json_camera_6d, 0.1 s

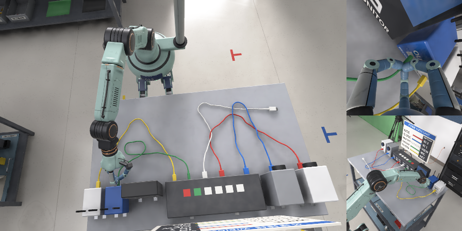R -231 271 888, 7 87 49, -88 29 -39, 1, tips 0 -11 133, 4 2 129, -9 6 134. Base. Camera 948, -7 -39 -92
{"arm": {"position": [-0.231, 0.271, 0.888], "rotation": [0.478, 0.397, -0.784, -0.876, 0.289, -0.387], "gripper": 0.001, "thumb": [0.000, -0.011, 0.133], "index": [0.004, 0.002, 0.129], "middle": [-0.009, 0.006, 0.134]}, "base": [0.000, 0.000, 0.000]}

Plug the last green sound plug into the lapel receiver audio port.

{"arm": {"position": [-0.230, 0.281, 0.885], "rotation": [0.476, 0.393, -0.787, -0.876, 0.284, -0.389], "gripper": 0.000, "thumb": [0.000, 0.001, 0.126], "index": [-0.004, -0.002, 0.124], "middle": [0.005, -0.003, 0.123]}, "base": [0.000, 0.000, 0.000]}
